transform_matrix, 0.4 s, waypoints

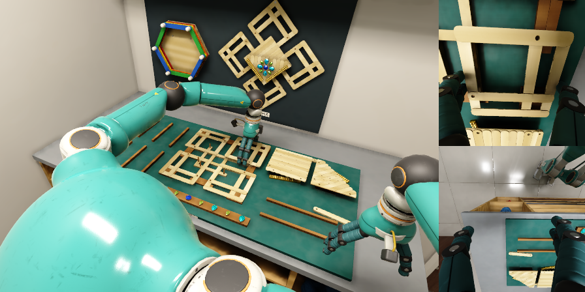R 389 -343 987, 1 2 -100, -40 92 1, 126, tips 0 -75 146, 12 74 147, -12 74 147. L 650 176 833, 0 0 -100, 94 33 0, 126, tips 0 83 141, 12 -81 142, -12 -82 142. Base. Camera -53 -338 1507, 57 56 -60, 71 -71 2
right matrix: -0.917 -0.400 0.011 0.389 -0.399 0.917 0.016 -0.343 -0.016 0.011 -1.000 0.987; gripper: 0.126; thumb: 0.000 -0.075 0.146; index: 0.012 0.074 0.147; middle: -0.012 0.074 0.147
left matrix: -0.329 0.944 -0.003 0.650 0.944 0.329 -0.002 0.176 -0.001 -0.003 -1.000 0.833; gripper: 0.126; thumb: 0.000 0.083 0.141; index: 0.012 -0.081 0.142; middle: -0.012 -0.082 0.142
base: 0.000 0.000 0.000

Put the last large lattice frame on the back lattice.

right matrix: -0.919 -0.393 0.011 0.389 -0.393 0.919 0.019 -0.343 -0.017 0.014 -1.000 0.987
left matrix: -0.329 0.944 -0.002 0.650 0.944 0.329 -0.003 0.176 -0.002 -0.003 -1.000 0.825; thumb: 0.000 0.078 0.143; index: 0.012 -0.077 0.143; middle: -0.012 -0.079 0.143
